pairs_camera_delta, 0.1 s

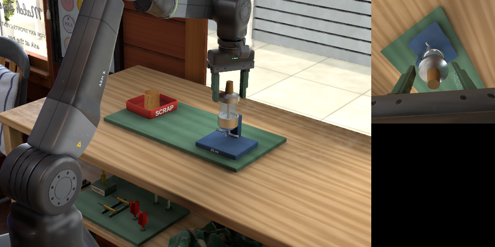R 112 -74 1591, -1 91 41, -93 14 -33, 66. Base. Camera 754, 1 -91 -41

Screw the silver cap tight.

position x=+0 y=+0 z=+0 rotation rx=+0.3 ry=-24.6 rz=-11.1 grip=+1
